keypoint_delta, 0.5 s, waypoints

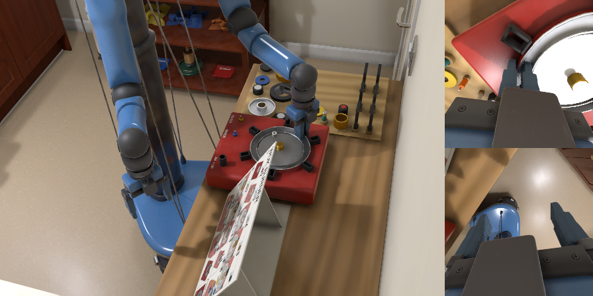R -286 1113 893, 1 100 -5, -84 -2 -55, 94. L 154 1178 1196, 0 100 -1, -80 -1 -60, 11. Base. Camera 1259, -6 71 70, 100 8 0

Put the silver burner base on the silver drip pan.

R500500500 L472460547499501500500501500 B500500500
